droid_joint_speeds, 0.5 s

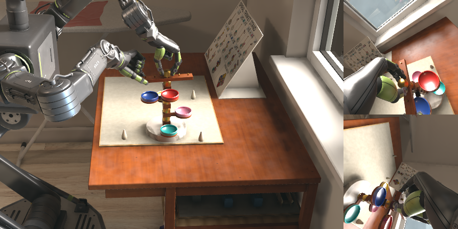R joints 107 47 -93 131 69 -40 -18, 423 -19 216, 73 16 -67, -21 98 1, 11, tips 15 28 125, 15 65 126, 7 43 74, -10 40 66, -21 39 60. L joints 134 4 -117 90 99 -79 101, 497 -4 239, -1 1 -100, -91 -42 1, 17, tips 14 -31 124, 24 -61 125, 6 -63 124, -10 -43 56, -22 -42 51. Torso joints 293. Base. Camera 609 -1557 982, -5 86 -50, 100 7 2

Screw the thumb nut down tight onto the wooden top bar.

[-0.01, 0.00, 0.00, 0.00, -0.01, 0.00, 0.00, 1.00, 0.005, 0.042, -0.016, 0.007, -0.039, -0.016, 0.000, 0.000, -0.007, 0.000, 0.001, -0.007, 0.001, 0.002, -0.008, -0.08, 0.34, 0.10, 0.26, -0.22, 0.45, -0.76, 0.98, 0.000, 0.000, 0.000, 0.000, 0.000, 0.000, 0.000, 0.000, 0.000, 0.000, 0.000, 0.000, 0.000, 0.000, 0.000, 0.002, 0.000, 0.000, 0.000]
